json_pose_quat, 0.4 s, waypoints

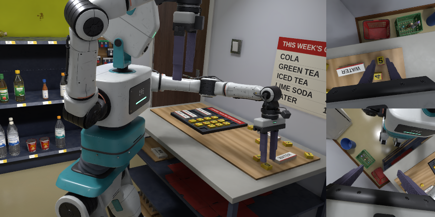R 340 -153 424, 0 0 -100, 0 100 0, 128. L 639 156 54, 11 -11 -99, -69 -73 0, 40. Base. Camera 536 -972 584, -28 91 -31, 95 31 5
{"right": {"position": [0.340, -0.153, 0.424], "rotation": [0.000, 0.001, -1.000, 0.000], "gripper": 0.128}, "left": {"position": [0.639, 0.156, 0.054], "rotation": [0.029, 0.926, -0.369, 0.071], "gripper": 0.040}, "base": [0.000, 0.000, 0.000]}

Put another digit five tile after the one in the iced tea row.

{"right": {"position": [0.341, -0.154, 0.423]}, "left": {"position": [0.639, 0.156, 0.032], "gripper": 0.000}}
